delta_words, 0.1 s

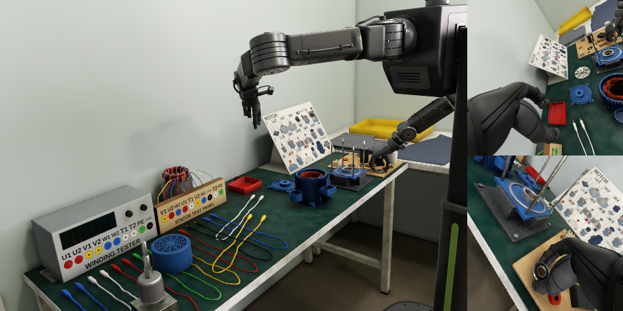R 599 605 1584, 0 100 0, -90 0 43, 31, tips 12 17 105, 20 60 105, 5 60 106, -8 34 55, -18 33 50. L 58 304 1353, 0 100 0, -15 0 -99, 45, tips 13 -11 104, 20 -68 105, 5 -68 105, -8 -34 55, -18 -33 50. Base. Camera 627, -2 29 96, 100 8 0

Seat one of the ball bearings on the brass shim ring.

R right 0 close 17t501516496i499493498m500493497r500500497l500500498 L right 0 open 1t500500500i500500500m500499500l500500500
